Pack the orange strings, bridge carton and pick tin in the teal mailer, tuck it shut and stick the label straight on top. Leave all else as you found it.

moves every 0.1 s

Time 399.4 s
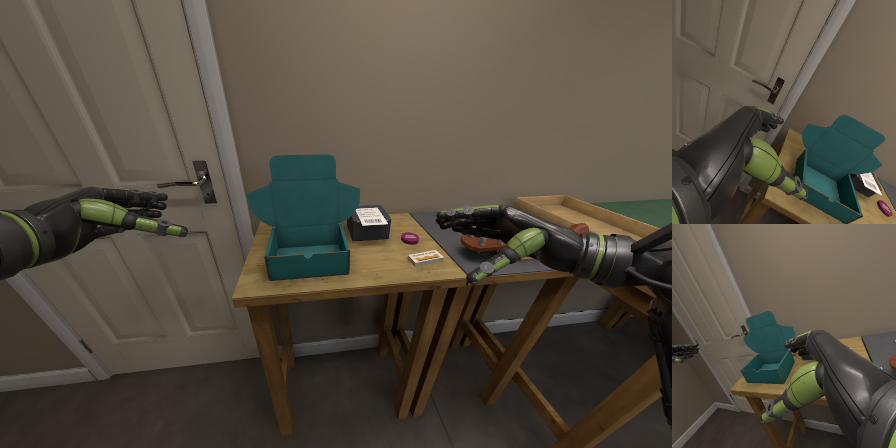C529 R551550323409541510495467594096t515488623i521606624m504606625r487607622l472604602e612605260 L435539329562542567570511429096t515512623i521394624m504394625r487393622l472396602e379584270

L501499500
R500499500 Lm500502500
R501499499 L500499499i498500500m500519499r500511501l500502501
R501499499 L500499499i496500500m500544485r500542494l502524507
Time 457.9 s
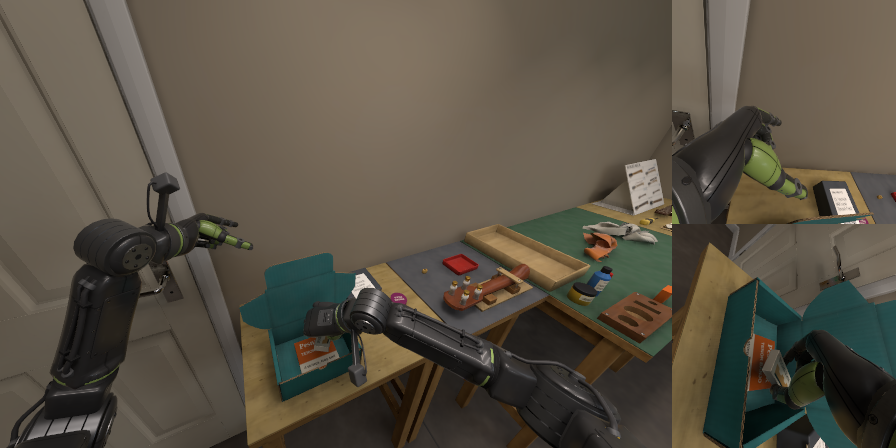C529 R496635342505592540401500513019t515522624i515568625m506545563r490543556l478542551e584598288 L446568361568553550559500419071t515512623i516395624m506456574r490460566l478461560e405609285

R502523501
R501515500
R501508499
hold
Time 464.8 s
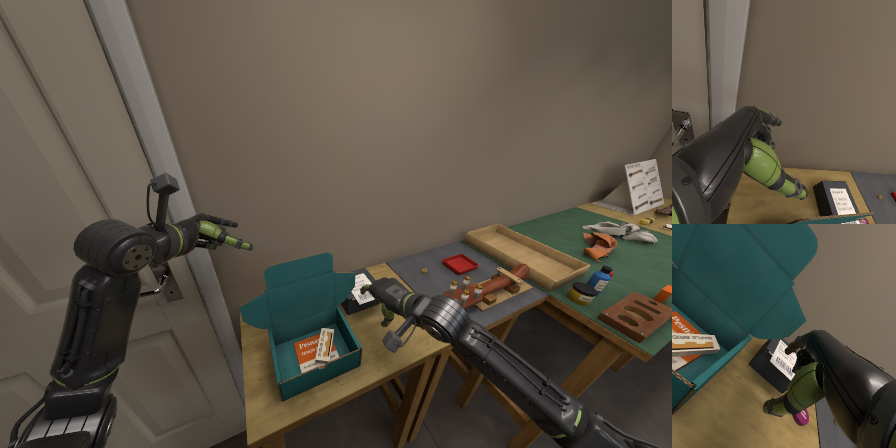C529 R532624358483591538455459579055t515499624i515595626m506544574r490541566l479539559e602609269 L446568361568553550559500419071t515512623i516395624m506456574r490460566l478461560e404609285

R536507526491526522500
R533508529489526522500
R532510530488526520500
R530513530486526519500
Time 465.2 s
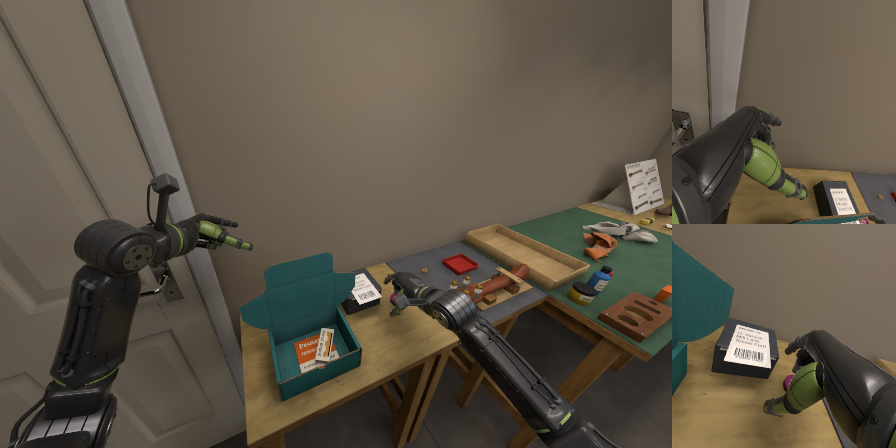C529 R545628370468589532501467594055t515499624i515595626m506544574r490541566l479539559e597614267 L446568361568553550559500419071t515512623i516395624m506456574r490460566l478461560e404609285

R529516530484525518500
R528517528484524516500
R526518525485523514500
R519515518488518510500
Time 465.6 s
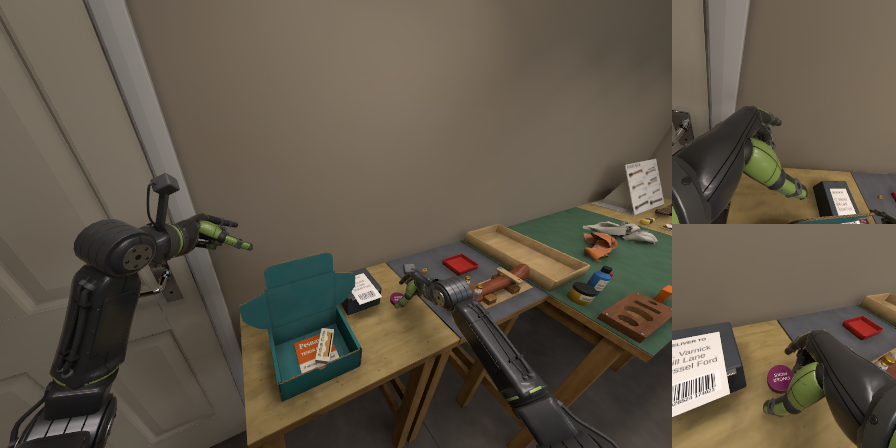C529 R557636381457587525539493592055t515499624i515595626m506544574r490541566l479539559e588614274 L446568361568553550559500419071t515512623i516395624m506456574r490460566l478461560e404609285

R512509511492511506500
R506504504496506502500
hold
R500499499
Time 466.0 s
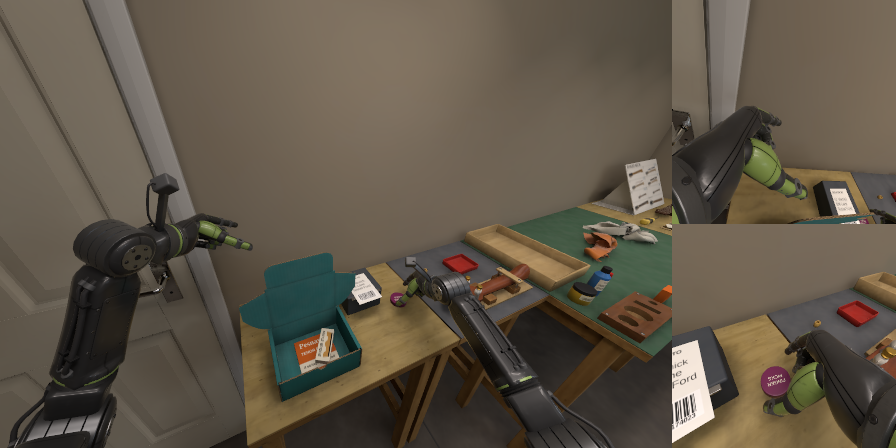C529 R559638383456587523547500588055t515499624i515595626m506544574r490541566l479539559e586612277 L446568361568553550559500419071t515512623i516395624m506456574r490460566l478461560e404609284

hold
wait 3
L502498499
hold
hold
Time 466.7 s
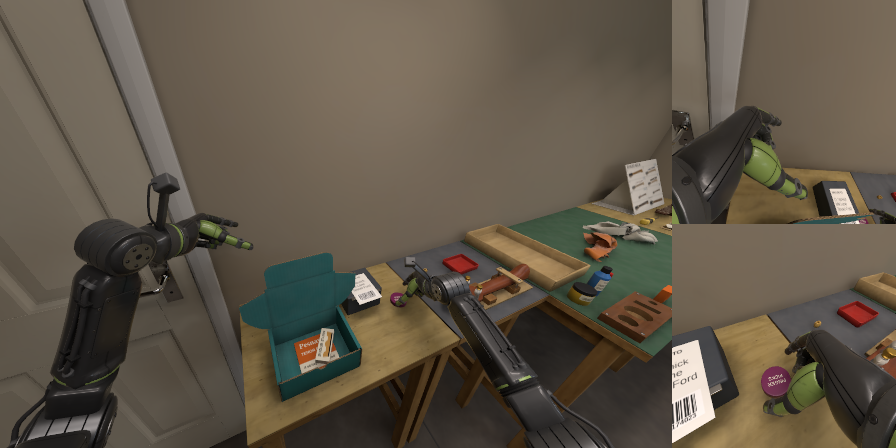C529 R559638383456587523546500589055t515499624i515595626m506544574r490541566l479539559e585612277 L446568361568553550559500419071t515512623i516395624m506456574r490460566l478461560e405609285

L501499498
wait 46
R499505500t500511500i500490500
R498511501t500512500i500489500
R498515500t500512500i500489500e498500501 L501499499
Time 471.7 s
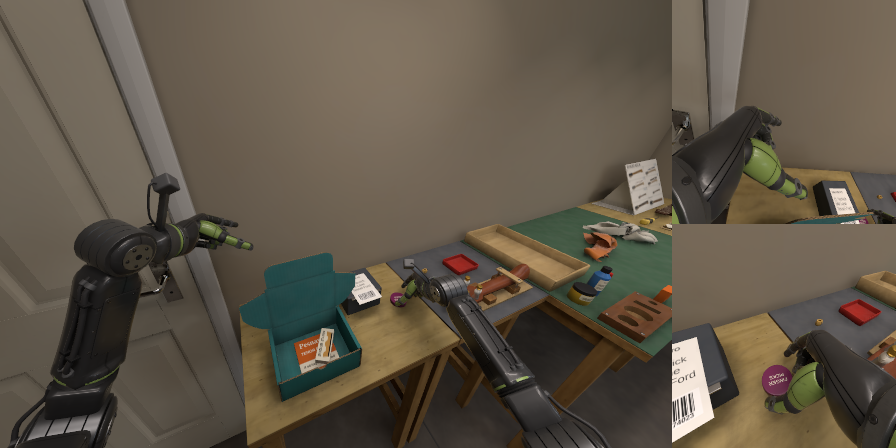C529 R558640384456587523546500589043t515507625i515587626m506544574r490541566l479539559e584613277 L446568361568553550559500419071t515512623i516395624m506456574r490460566l478461560e405609285

R499514499t500511500i500489500
R501510499500500500500t500501500i500499500
R500506499t500505500i501494500m500500499r500500499l500500499
R501502499t500510499i501490499m500500497r500500497l501500498
